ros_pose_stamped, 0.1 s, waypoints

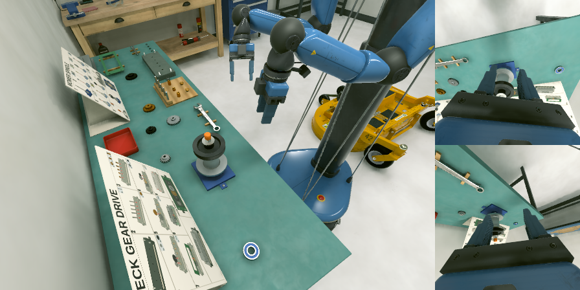R 415 -242 214, 33 47 -82, -82 57 0, 64. L 517 11 248, 13 -6 -99, 42 91 0, 44. Base. Camera 874 369 673, -31 -59 -75, -85 53 -7
right_pose: {position: {x: 0.4146, y: -0.2418, z: 0.2139}, orientation: {x: -0.442, y: 0.845, z: 0.138, w: 0.266}}
right_gripper: {position: 0.0640}
left_pose: {position: {x: 0.5169, y: 0.0105, z: 0.2484}, orientation: {x: 0.214, y: 0.974, z: -0.014, w: 0.069}}
left_gripper: {position: 0.0437}
base: {forward: 0.0000, left: 0.0000, turn_left: 0.000}

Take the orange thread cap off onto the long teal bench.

right_pose: {position: {x: 0.4145, y: -0.2417, z: 0.2139}, orientation: {x: -0.438, y: 0.849, z: 0.137, w: 0.264}}
left_pose: {position: {x: 0.5175, y: 0.0096, z: 0.2481}, orientation: {x: 0.214, y: 0.974, z: -0.014, w: 0.069}}
base: {forward: 0.0124, left: -0.0043, turn_left: -0.003}
